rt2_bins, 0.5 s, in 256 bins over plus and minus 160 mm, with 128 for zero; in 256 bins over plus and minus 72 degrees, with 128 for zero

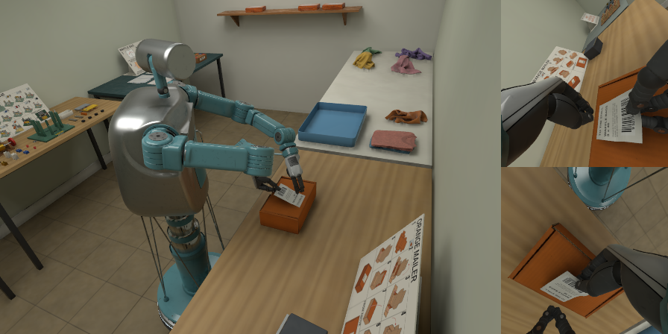R 434 -62 871, 82 -38 -42, -30 34 -89, 0, tips 15 40 124, 20 49 125, 4 53 124. L 512 -104 889, 15 -16 -97, -8 98 -18, 0, tips 15 -41 124, 21 -51 125, 4 -49 125. Base. Camera 310 -1104 1686, 2 83 -55, 99 -9 -9

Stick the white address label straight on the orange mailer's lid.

0 125 130 114 128 128 128 255 128 128 128 128 128 128 128 128 128 120 133 102 128 128 128 255 128 128 128 128 128 128 128 128 128 128 128 128
